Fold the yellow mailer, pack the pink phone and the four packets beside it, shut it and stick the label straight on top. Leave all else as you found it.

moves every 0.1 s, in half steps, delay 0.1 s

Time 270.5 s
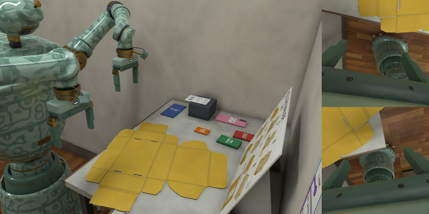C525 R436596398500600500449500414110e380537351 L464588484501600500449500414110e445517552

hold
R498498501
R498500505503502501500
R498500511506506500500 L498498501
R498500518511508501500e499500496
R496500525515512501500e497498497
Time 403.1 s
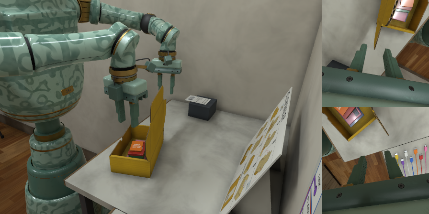C525 R479580390502600503585500448037e415524349 L506586463499600492402501521034e486529537

R572536505507440496500
R547522503504462494500
R515506501501486496497
R499498498
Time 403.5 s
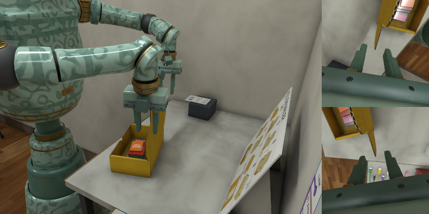C525 R491586392501600508598501481037e422531359 L506587463499600492402501521034e486529537

hold
hold
L500500500
hold
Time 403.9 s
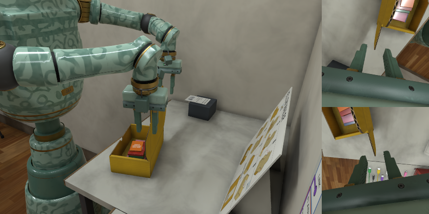C525 R490586391502600508598500481034e422531358 L506586463499600492402501521034e486529537

R500498500
hold
R499502503 L498502501498500501497
R496522506 L497520499
R491542511501500497496 L497540499
R492550509 L497548499499500498500e490534495
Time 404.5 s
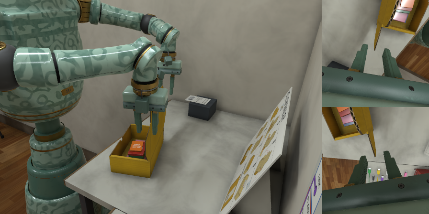C525 R490588392502600508598499481034e422532359 L506588463499600491402501521031e486530537

R496544501 L497544499
R498526501 L497528499
L498510501
hold
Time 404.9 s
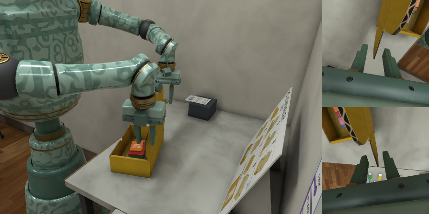C525 R489597393503600509598499481030e421537360 L505597463499600491402501521031e484536536

R500498500498500501470 L498498501500500500468
hold
R500498500500500500500
hold
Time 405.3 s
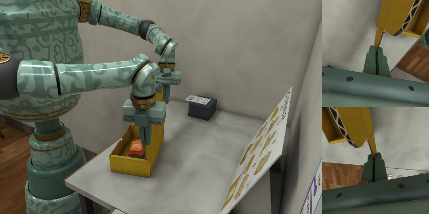C525 R490597393503600508598499481002e421537360 L505598463499600491402501521002e484536536

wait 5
R498496501
hold
hold
hold
R491498503501516496500 L491500503499484496500
R483498506500532494500 L482500504498468494500
